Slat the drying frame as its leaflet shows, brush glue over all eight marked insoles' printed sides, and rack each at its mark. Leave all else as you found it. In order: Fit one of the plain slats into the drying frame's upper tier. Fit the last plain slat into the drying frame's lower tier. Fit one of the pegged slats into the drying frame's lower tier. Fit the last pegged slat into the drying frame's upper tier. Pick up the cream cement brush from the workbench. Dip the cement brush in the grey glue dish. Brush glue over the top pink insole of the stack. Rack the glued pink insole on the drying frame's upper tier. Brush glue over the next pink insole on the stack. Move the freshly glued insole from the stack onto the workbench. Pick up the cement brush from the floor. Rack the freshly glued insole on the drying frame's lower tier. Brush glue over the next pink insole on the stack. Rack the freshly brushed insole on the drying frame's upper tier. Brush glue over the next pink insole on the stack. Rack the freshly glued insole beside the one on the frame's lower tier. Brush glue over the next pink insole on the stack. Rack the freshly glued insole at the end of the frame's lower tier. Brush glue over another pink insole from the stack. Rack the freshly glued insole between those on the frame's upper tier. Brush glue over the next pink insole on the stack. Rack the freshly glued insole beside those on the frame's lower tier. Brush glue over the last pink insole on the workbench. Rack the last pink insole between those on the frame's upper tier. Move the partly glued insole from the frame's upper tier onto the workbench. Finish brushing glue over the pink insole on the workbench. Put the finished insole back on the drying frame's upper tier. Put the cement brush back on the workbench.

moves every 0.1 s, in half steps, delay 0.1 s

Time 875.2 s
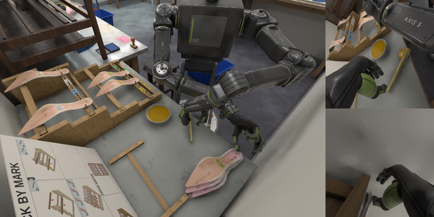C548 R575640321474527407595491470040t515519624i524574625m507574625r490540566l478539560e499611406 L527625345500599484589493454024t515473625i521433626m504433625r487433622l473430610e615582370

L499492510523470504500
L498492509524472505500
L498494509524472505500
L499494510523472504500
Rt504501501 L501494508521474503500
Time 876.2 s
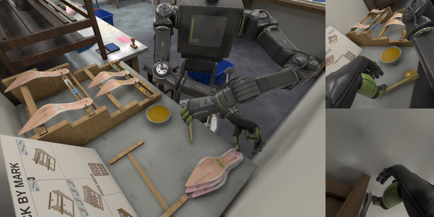C548 R575640321474527407595491470040t515520625i524574625m507574625r490540566l478539560e499612406 L527624349492598516600509495024t515473625i521433626m504433625r487433622l473430610e621586371

L499532502500500500500
L499528502
Rt504500500 L499516502
hold
hold
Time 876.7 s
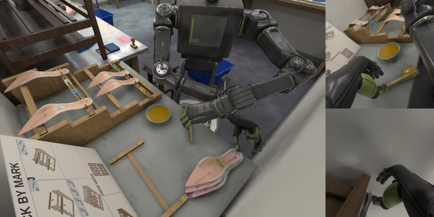C548 R575640321474527407595491470040t515520625i524574625m507574625r490540566l478539560e499612406 L527630349492598516599509495024t515473625i521433626m504433625r487433622l473430610e621589372

hold
hold
hold
L497498503
hold
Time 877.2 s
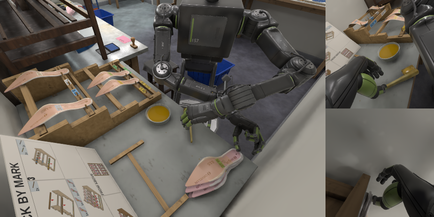C548 R575640321474527407595491470040t515520625i524574625m507574625r490540566l478539560e499612406 L527630349492598516599509495024t515473625i521433626m504433625r487433622l473430610e621589372

hold
hold
Rt504500499
L499500504
L500516506
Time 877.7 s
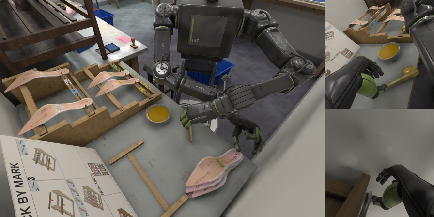C548 R575640321474527407595491470040t515520624i524574625m507574625r490540566l478539560e499612406 L527631349492598516599509495024t515473625i521433626m504433625r487433622l473430610e621589372

L505536507
L505542507500502500500
Rt504499501 L503536505
L500522506
hold
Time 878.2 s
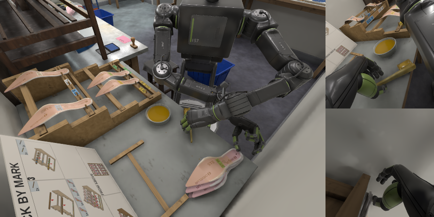C548 R575640321474527407595491471040t515519624i524574625m507574625r490540566l478539560e499612406 L528640350492598516599509494024t515473625i521433626m504433625r487433622l473430610e622594373

hold
hold
hold
L499502502
L499506502
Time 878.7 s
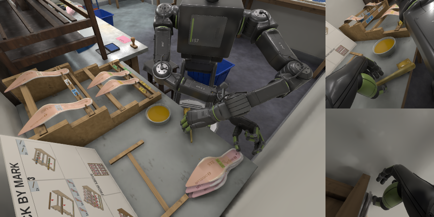C548 R575640321474527407595491470040t515519624i524574625m507574625r490540566l478539560e499612406 L528640350492598516599509494024t515473625i521433626m504433625r487433622l473430610e622594373

L500508503
L500506503
L499506502
L499506502
L497506503
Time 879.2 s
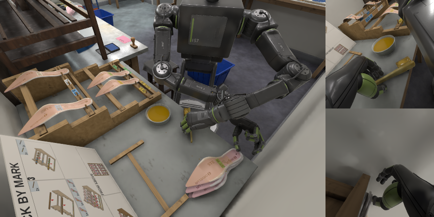C548 R575640321474527407595491470040t515519624i524574625m507574625r490540566l478539560e499612406 L528643350492598516599509494024t515473625i521433626m504433625r487433622l473430610e622595373

L499506502
R499498502500500500500 L499498502
hold
hold
hold
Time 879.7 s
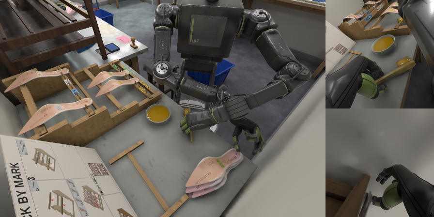C548 R575640321474527407595492471040t515519624i524574625m507574625r490540566l478539560e499611406 L528643350493598516599509494025t515473625i521433626m504433625r487433622l473430610e622595373

Rt503500500 L500498503
hold
hold
L499496502t500501500
Rt503501501 L500494503
